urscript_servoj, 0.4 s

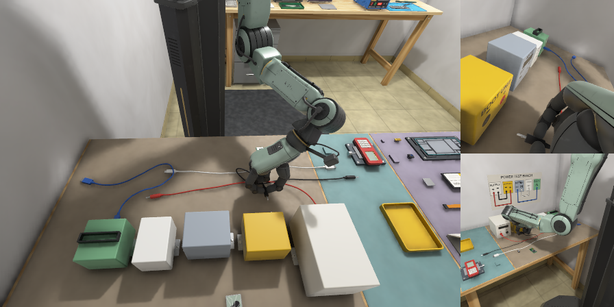R joints 31 4 87 -40 -95 118, 378 -351 31, 13 -20 -97, -83 -56 0, 0, tips 21 43 128, 26 66 131, 8 54 76, -14 51 67. Torso joints 729. Base. Camera 453 -673 564, -33 56 -76, 84 54 3
servoj([0.5342, 0.0700, 1.5256, -0.6906, -1.6613, 2.0545])
rq_move(255)
set_thumb([0.021, 0.043, 0.128])
set_index([0.026, 0.066, 0.131])
set_middle([0.008, 0.054, 0.076])
set_ring([-0.014, 0.051, 0.067])
set_torso([0.729])
set_base([0.000, 0.000, 0.0000])

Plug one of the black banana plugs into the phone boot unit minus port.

servoj([0.5536, 0.1276, 1.4454, -0.6825, -1.6506, 2.0906])
set_thumb([0.023, 0.051, 0.125])
set_index([0.026, 0.059, 0.127])
set_ring([-0.013, 0.051, 0.067])
set_base([0.000, 0.000, -0.0001])
